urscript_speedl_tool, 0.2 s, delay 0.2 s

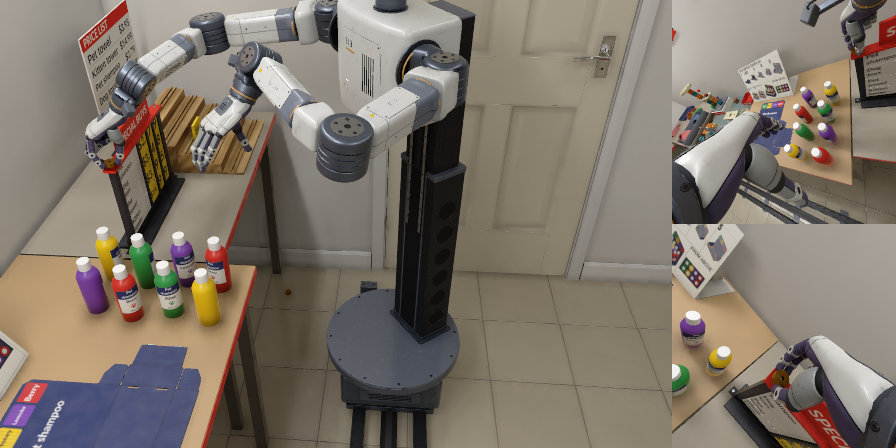R -579 796 1309, 0 100 -1, -98 0 -22, 21, tips 15 30 124, 24 65 125, 7 66 125, -10 43 56, -22 41 51. L -266 707 1180, 0 100 0, 86 0 52, 96, tips 15 12 123, 21 -106 124, 4 -106 125, -13 -107 122, -28 -104 102. Base. Camera 1855, -1 61 79, 100 2 0

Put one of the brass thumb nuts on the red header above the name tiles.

speedl(in_tool([0.000, 0.001, 0.002, 0.00, 0.00, 0.00]), a=5) # right
rq_move(134) # right
set_thumb([-0.002, -0.050, 0.001]) # right
set_index([-0.001, 0.047, 0.000]) # right
set_middle([0.001, 0.046, 0.001]) # right
set_ring([0.004, -0.011, 0.016]) # right
set_little([-0.002, -0.005, 0.010]) # right
speedl(in_tool([0.000, 0.000, 0.000, 0.00, 0.00, 0.00]), a=5) # left
rq_move(0) # left
set_thumb([0.000, 0.000, 0.000]) # left
set_index([0.000, 0.000, 0.000]) # left
set_middle([0.000, 0.000, 0.000]) # left
set_ring([0.000, 0.000, 0.000]) # left
set_little([0.000, 0.000, 0.000]) # left
set_base([0.000, 0.000, 0.00])
